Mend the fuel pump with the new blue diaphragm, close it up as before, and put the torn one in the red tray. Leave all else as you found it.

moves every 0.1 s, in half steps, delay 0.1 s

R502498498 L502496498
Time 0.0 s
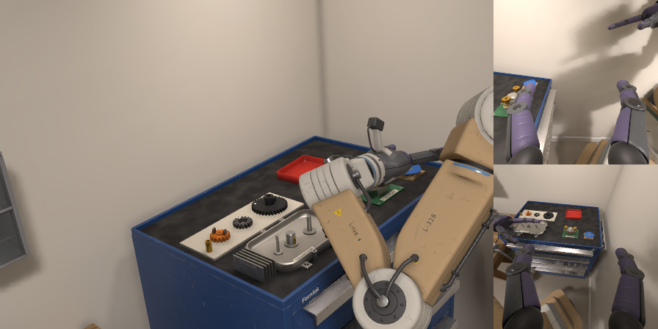C523 R635578514433550555563500577126t500426646i500574647e726508476 L573609505576507564564477427126t500575646i500426647e538626413

B501505499
B502517495
B504532490
B506544486
B507549485
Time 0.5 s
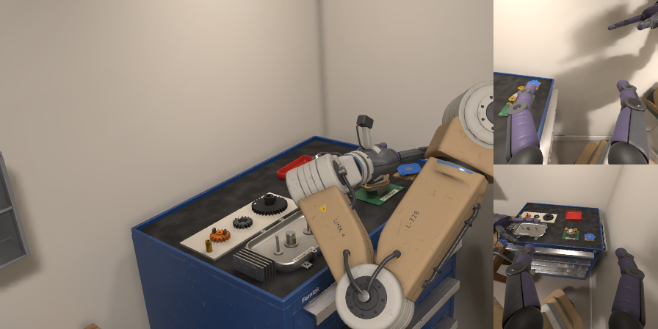C523 R629578515434550556565500576126t500426646i500574647e720508476 L567608507578507563563477425126t500575646i500426647e531626415

B506549485
B505542487
R510496494 B503528491
L514494495 B502513496
hold
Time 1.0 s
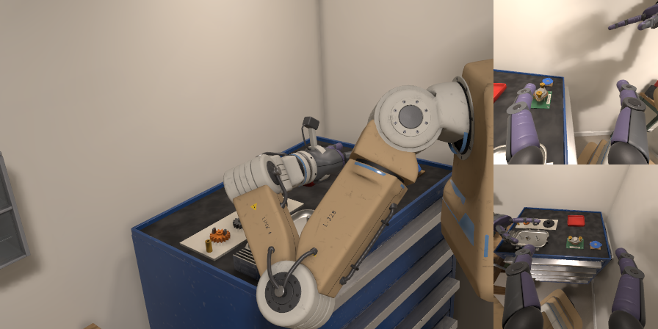C523 R610578519437550559568500573126t500426646i500574647e700508475 L547609513580507559559476423126t500575646i500426647e508626423

hold
hold
hold
hold
hold
